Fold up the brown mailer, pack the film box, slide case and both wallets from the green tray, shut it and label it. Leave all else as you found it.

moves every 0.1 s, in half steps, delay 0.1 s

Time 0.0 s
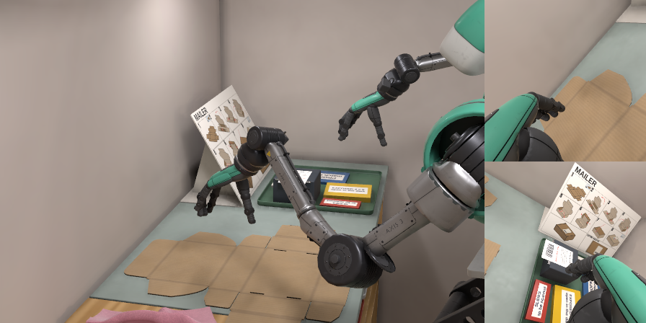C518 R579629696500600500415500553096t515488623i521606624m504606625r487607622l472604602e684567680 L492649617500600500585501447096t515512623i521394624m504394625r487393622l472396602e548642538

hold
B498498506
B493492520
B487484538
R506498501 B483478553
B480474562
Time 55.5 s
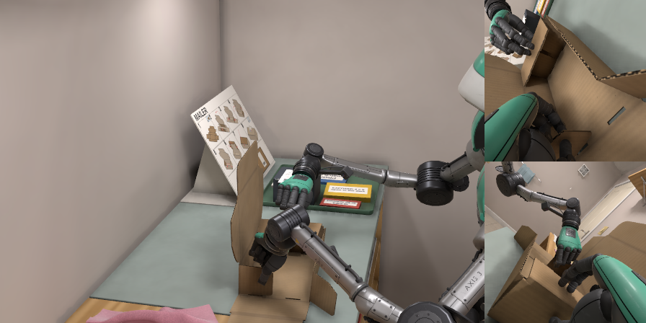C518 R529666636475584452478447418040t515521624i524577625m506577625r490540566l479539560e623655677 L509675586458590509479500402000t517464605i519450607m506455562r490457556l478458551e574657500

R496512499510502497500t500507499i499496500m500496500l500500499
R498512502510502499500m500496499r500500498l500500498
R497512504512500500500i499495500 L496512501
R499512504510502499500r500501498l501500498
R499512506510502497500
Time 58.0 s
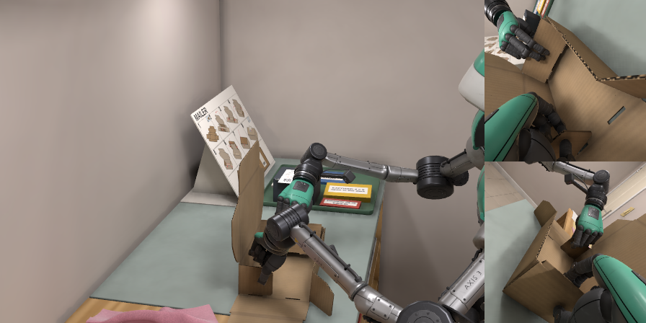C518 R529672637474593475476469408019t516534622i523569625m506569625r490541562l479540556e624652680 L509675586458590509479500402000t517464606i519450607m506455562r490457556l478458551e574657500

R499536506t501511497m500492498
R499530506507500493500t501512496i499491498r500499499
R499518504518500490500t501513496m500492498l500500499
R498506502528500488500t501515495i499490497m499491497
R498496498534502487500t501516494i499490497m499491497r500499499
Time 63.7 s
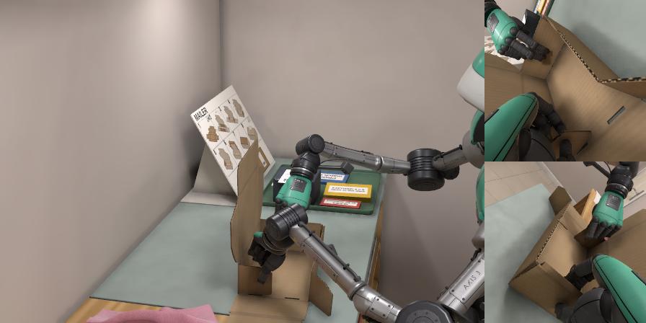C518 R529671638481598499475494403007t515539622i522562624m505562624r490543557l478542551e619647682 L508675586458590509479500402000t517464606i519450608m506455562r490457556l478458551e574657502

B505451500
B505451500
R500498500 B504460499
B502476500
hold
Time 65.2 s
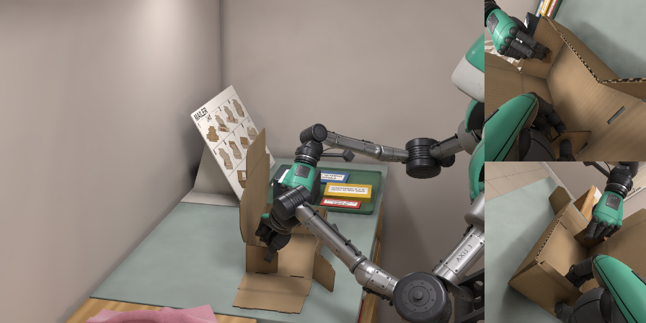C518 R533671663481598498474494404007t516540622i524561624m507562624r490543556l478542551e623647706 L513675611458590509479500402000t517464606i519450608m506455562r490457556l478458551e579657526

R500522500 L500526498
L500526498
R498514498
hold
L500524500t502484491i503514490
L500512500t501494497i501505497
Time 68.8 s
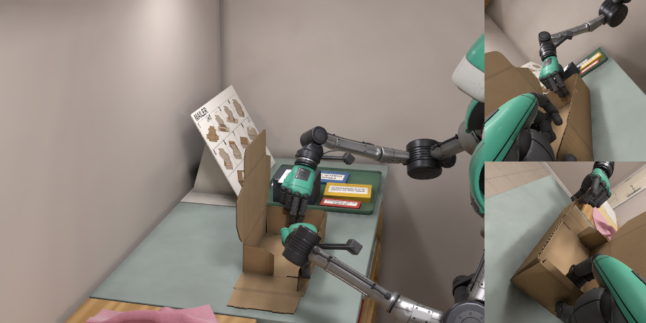C518 R533673662480598498475493404005t516541621i523560624m506561624r490544556l478542551e623648706 L533670598504588547494548412026t516482607i516425608m506457574r490460566l478461560e596664515

hold
Lt499500500
hold
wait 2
L497500504
L499500506
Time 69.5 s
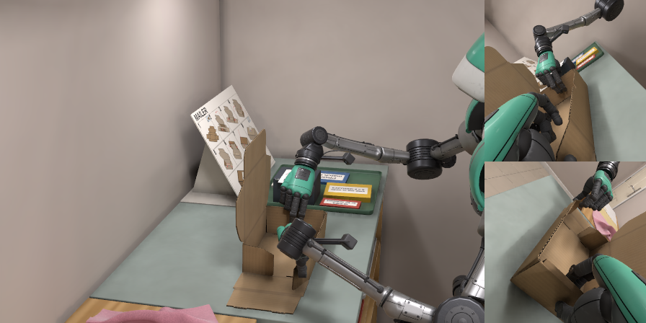C518 R533673662480598498475493404005t516541621i523561624m506561624r490544556l478542551e624648706 L532670599503590543492544410027t516482607i516425608m506457574r490460566l478461560e593663516

hold
hold
L498502500
hold
L495502503498500500500
L487502508490504501500t500499500
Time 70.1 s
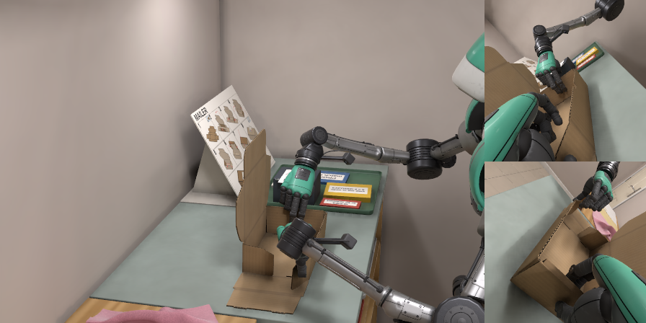C518 R533673662480598498475493404005t516541621i523560624m506561624r490544556l478542551e624648706 L532670599503590543492544410027t516482607i516425608m506457574r490460566l478461560e593663516

L480504513484506502500
L479504519482508501500
L484506524482508501500
L484506524479508503500
L484506528479508503500
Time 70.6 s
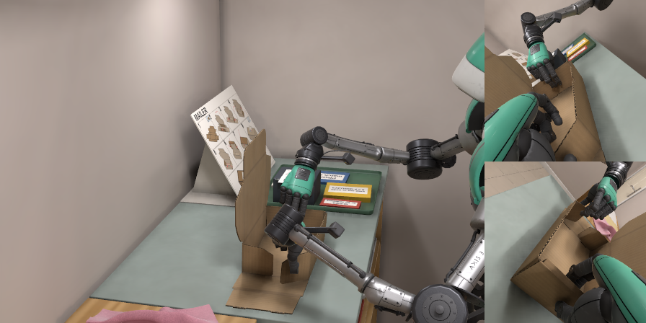C518 R533673662480598499475493404005t516541621i523561624m506561624r490544556l478542551e624648706 L528672603505595530487530406026t517482607i516425608m506457574r490460566l478461560e585659520

L486504540481508503500
L491504551484508502500t499500500
L498502554490506499500
L507500551495502493500t499500499
L516500545498502488500t499500499
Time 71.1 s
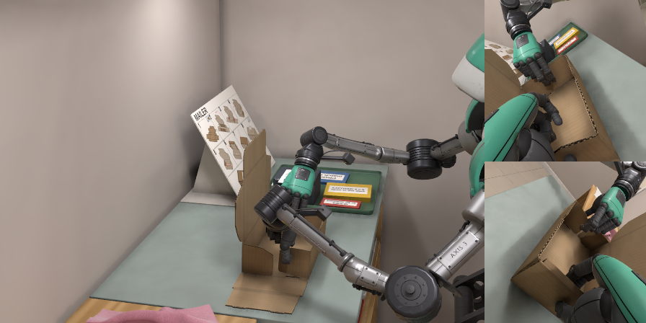C518 R533673662480598498475493404005t516541621i523561624m506561624r490544556l478542551e624648706 L526673613506598517480517403027t516482607i516425608m506457574r490460566l478461560e575655530

L523500540498502486500
L527502534498502486500
L530500529498502488500
L533500521497502490500
L530484514497502492500
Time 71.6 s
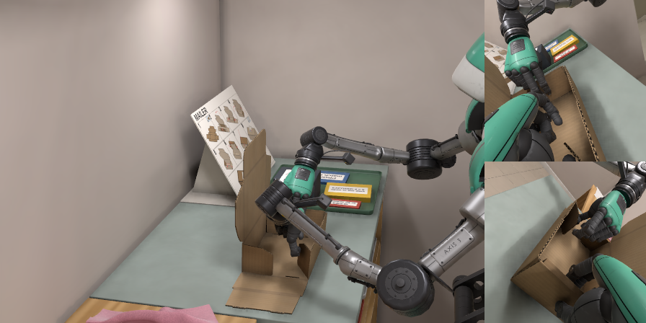C518 R533673662480598499475493404005t516541621i523561624m506561624r490544556l478542551e624648706 L533673622517598514481517403027t515482606i516425608m506457574r490460566l478461560e574656538

L517446507499500494500t501500500
L497424493502498502500
L479442465506492515500
L466474441509486523500
L458492427510484530500
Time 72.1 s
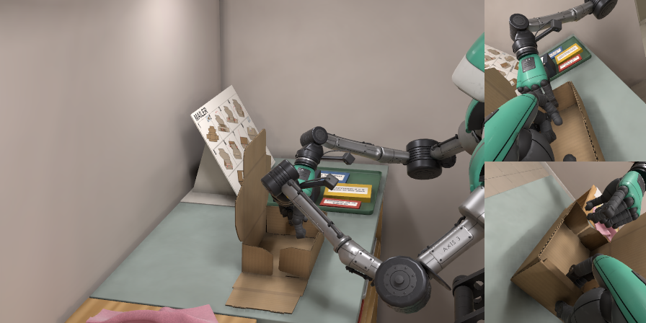C518 R533673662480598498475493403004t516541621i523561624m506561624r490544556l478542551e623648706 L534661619513598516483518403027t516482606i516425608m506457574r490460566l478461560e572654536

L456498425508486525500
Rt504530483i497484493 L457508419504492515500
L456518411499498504500
L455522407
L458526409496500499500
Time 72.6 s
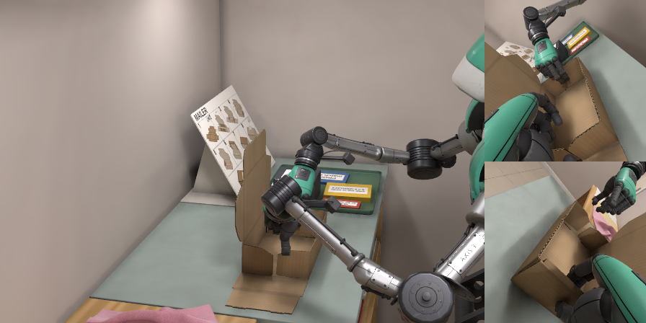C518 R533673662480598498475493403005t516541621i522561624m506561624r490544556l478542551e624648706 L522662599497598521488521403027t516482606i516425608m506457574r490460566l478461560e578654521

L464538416
L471552421496500501500
L476566426
L484562441496502499500
L491538466
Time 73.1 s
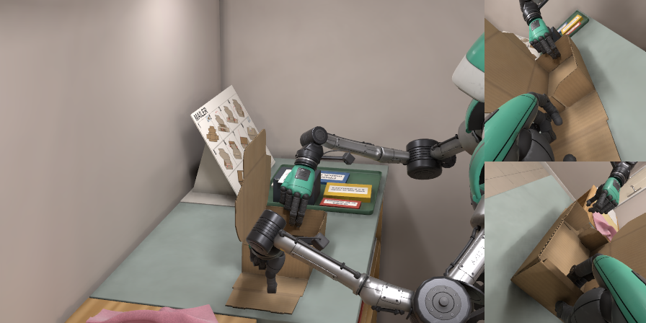C518 R533673662480598498475493403004t516541621i522560624m506561624r490544556l478542551e623648706 L514676577497598519487518402027t516482606i516425608m506457574r490460566l478461560e583653513

hold
hold
hold
L484516498500504500500
L471530492500506500500
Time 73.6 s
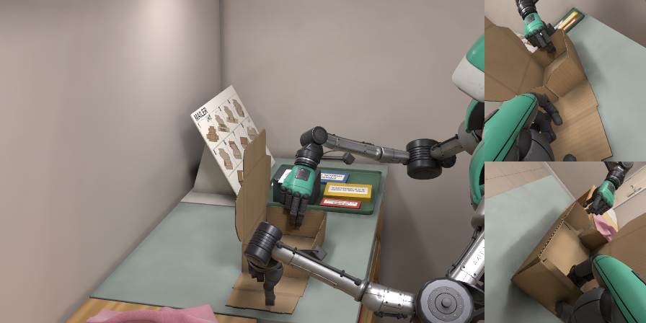C518 R533673662481598499475493403004t516541621i522560624m506561624r490544556l478542551e623648706 L514677575497598518487518402027t516482606i516425608m506457574r490460566l478461560e583653513

L475532494500506500500
L490524497
L498520500
L500518500
L498512502
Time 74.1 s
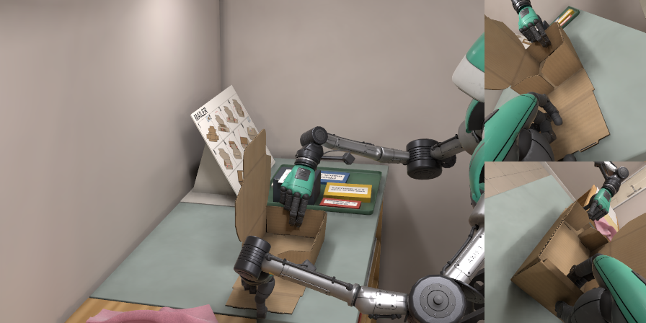C518 R533673662480598499475494403004t516541621i522560624m506561624r490544556l478542551e623648706 L510684574498598518483518403027t516482606i516425608m506457574r490460566l478461560e581653516

hold
Lt500501501
hold
L500508502
R500516500 L503504510504500499500
R500520500 L505502519508500497500
L505502523
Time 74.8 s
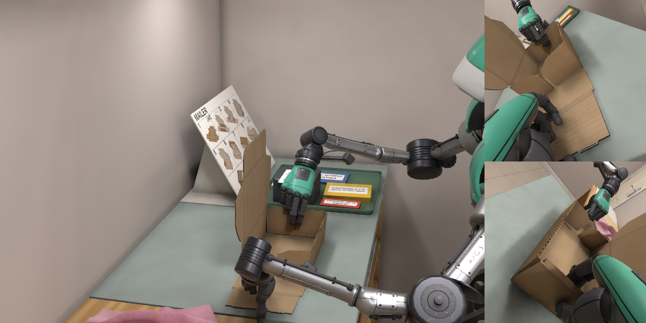C518 R533673662480598499475493403004t516541621i522560624m506560624r490544556l478542551e623648706 L510684575497598519484518403027t516482607i516425608m506457574r490460566l478461560e581653516

L503504519
Rt503530483m499490496 L503502519
L504500517t501497499
L502498514t501496499
Rt504529485i499486495m500487493 L502494512t501495498
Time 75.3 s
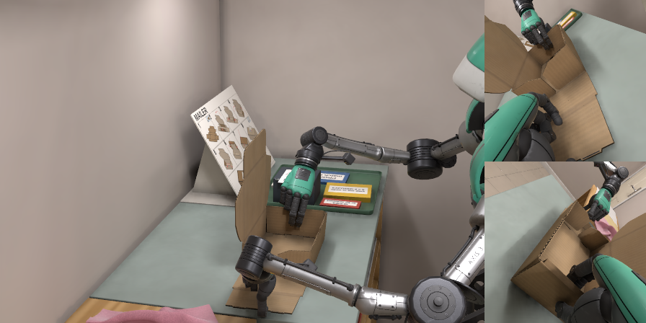C518 R533673663480598499475494403004t515541621i522560624m505560624r490544556l478542551e624648706 L511683576498598521484520403031t516486608i516425608m506457574r490460566l478461560e581654517

L502490512t501494498
L502488512t500493497
L502488512t500492496
L502486512t500491496
L502486514506500499500t500491496
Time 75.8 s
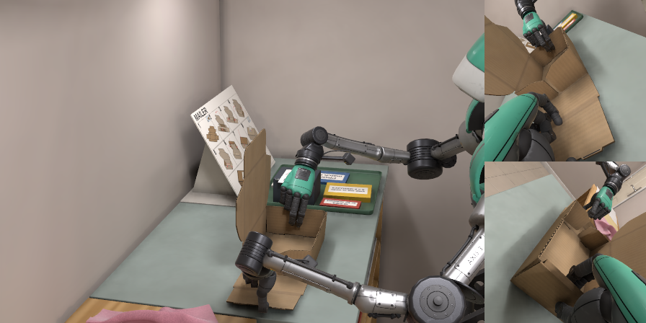C518 R533673663480598499474494404004t515540622i523559624m506559623r490544556l478542551e624648706 L511681577498598521484520403029t517485608i516425608m506457574r490460566l478461560e581653516

L502484514512500498500t500492496
L503480519521500495500t499493496
L503474521525500495500t499493496
L506474527523500495500
L508476531521502495500t499496498
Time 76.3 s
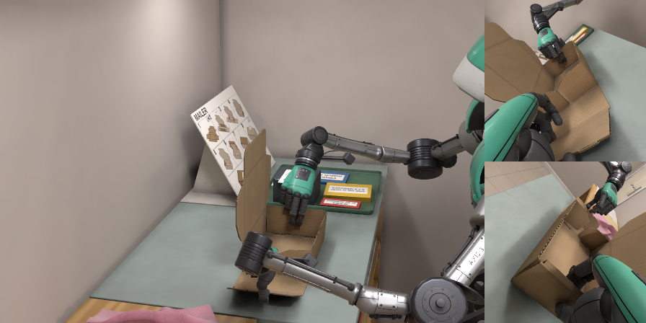C518 R533673663480598499474494404004t515540622i523559624m506559623r490544556l478542551e624648706 L511673578500594535485535407023t517478604i516425608m506457574r490460566l478461560e581654517

L507480533521502495500
L505488533521500495500t500501500
L503498525515500496500t499503501
Lt499504502
Lt499505503
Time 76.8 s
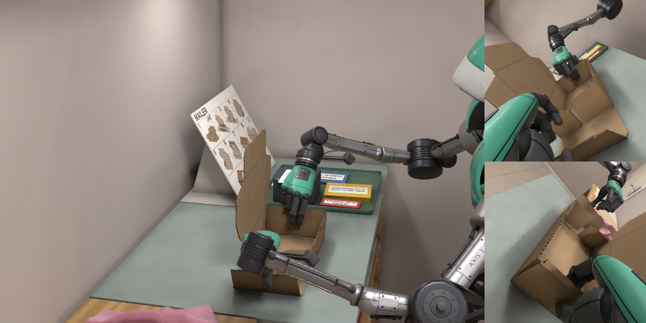C518 R533673663480598499474494404004t515540622i523559624m506559623r490544556l478542551e624648706 L513668584502588547485547413022t516477604i516425608m506457574r490460566l478461560e582656519

L499512508t499505503
Lt499505502
L499514508t499505502
L495518493492502499500
L488522470482502501500
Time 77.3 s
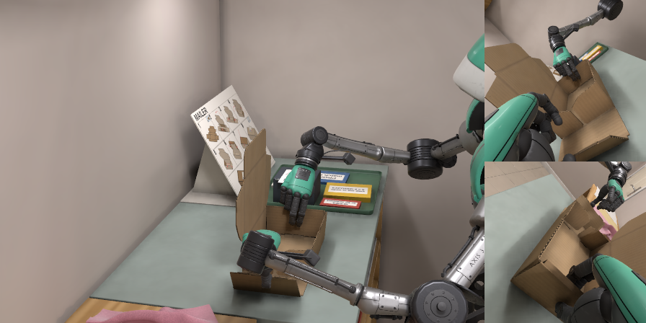C518 R533673663480598499474494404004t515540622i523559624m506559623r490544556l478542551e624648706 L513668583502589547485546413027t516482606i516425608m506457574r490460566l478461560e582656519

L486538460477500503500
L486554460479500503500t500499500
L491558477482500501500
L495546493486500502500t501498500
L502526516494500501500
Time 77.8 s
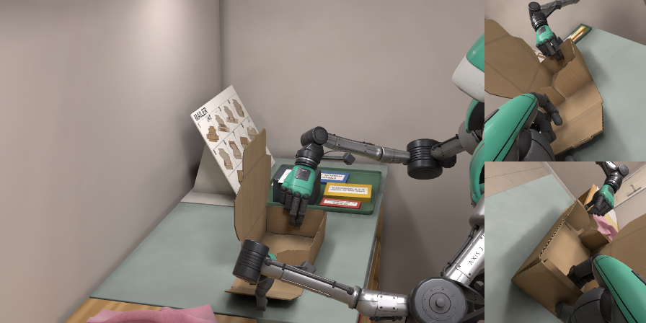C518 R533673663480598499474494404003t515540622i523559624m506559623r490544556l478542551e624648706 L510679575500595530484530406028t515483607i516425608m506457574r490460566l478461560e581654516

L509510536504500501500
L512490544508500499500
L510472540510500497500
L507460535512500498500t500500499
L507460535512500498500
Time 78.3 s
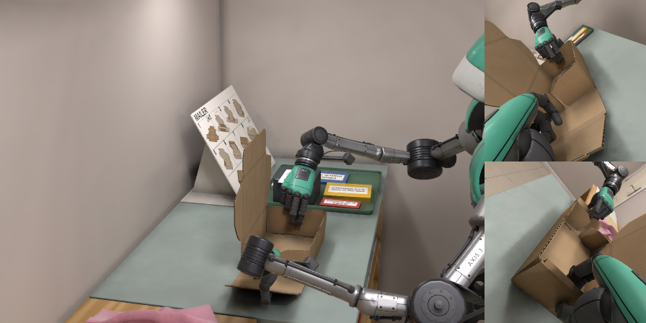C518 R533673663480598499474494404003t515540622i523559624m506559623r490544556l478542551e624648706 L513677583500594534484534407027t516482607i516425608m506457574r490460566l478461560e582656519

L506472527510500497500
hold
hold
hold
L498502500498500500500i501504500
L498502500496500501500i501505500
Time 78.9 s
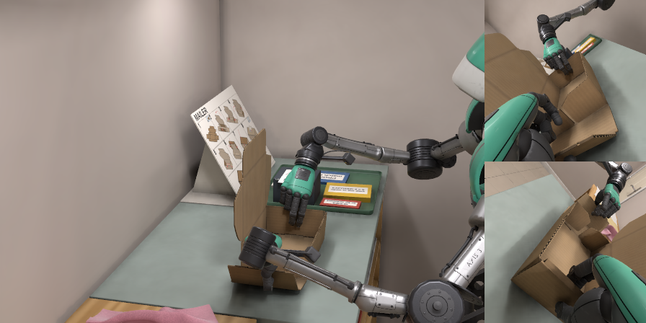C518 R533673663480598499474494404003t515540622i523559624m506559623r490544556l478542551e624648706 L514672588501592539485539409027t516483606i516425608m506457574r490460566l478461560e581657520

L496500497494500501500i501505500
Li500505500
L496500497496500499500i500505500
L496502497496500501500i500505500
L496502497494500501500i501505500
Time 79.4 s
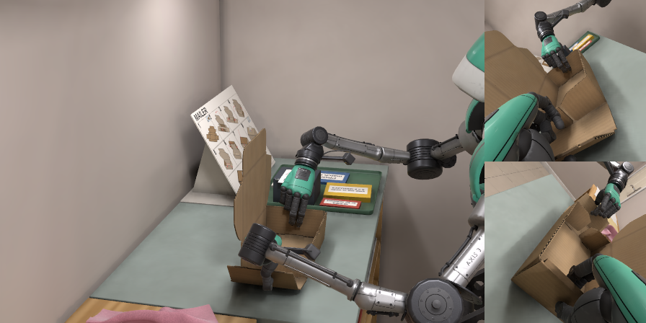C518 R533673663480598499474494404003t515540622i523559624m506559623r490544556l478542551e624648706 L514672587501593536484536408023t516483606i517432608m506457574r490460566l478461560e581656520

L496502497494500501500i501505500
L496500497i501505500
L498500498496500501500i500505500
L499500496494500501500i500505500
Li501505500
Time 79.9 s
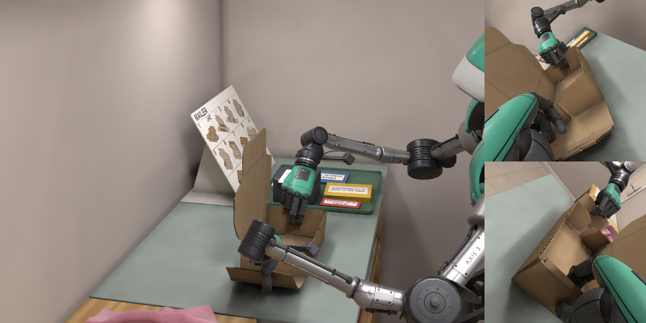C518 R533673663480598499474494404003t516541622i523559624m506559623r490544556l478542551e624648706 L513673586500595532484532407019t516482606i518440608m506457574r490460566l478461560e580655519

L496502497496500499500i501505500
L496500499494500501500i501505500
L499484508484500502500t500498500i500502499
L505466521475500503500t500491498i501506495m500500498r500500498l501500498
L508454531471500504500t501483495i502512490m500500497r500500497
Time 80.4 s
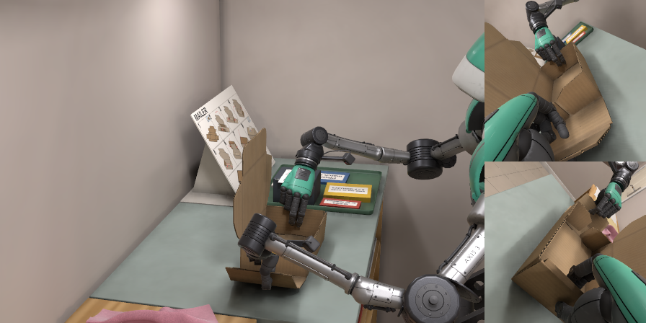C518 R533673663480598499474494404003t516541622i523559624m506559623r490544556l478542551e624648706 L513672586499597525484525405015t516482607i519447608m506457574r490460566l478461560e579654519

L509456538471500506500t502479493i503515488m500500497r500500497l501500497
L510460544471500506500t502485495i502510493m500500497r500500497
L511464550471500504500t503480492i503514493m500500497r500500497l501500498
L512468556473500504500t503481490m500500497l500500498
L513474563475498505500t503481488i503515489m500500497r500500497l500500498
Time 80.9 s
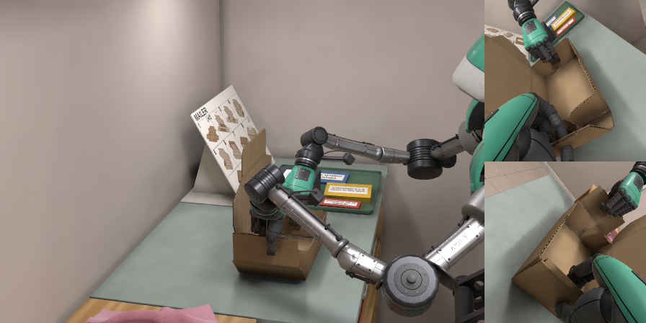C518 R533673663480598499474494404003t516541622i523559624m506559623r490544556l478542551e624648706 L516661594495600500483499401000t517469607i521455603m507457569r490459563l479461556e570646525

L515484567479498503500t503480486i504515487m500500497r500500497l500500498
L515492565482498501500t503480485i504515486m500500497r500500497l500499498
L508500544
Li504516485m500499498r500499498l500499498
L495506503502498500500
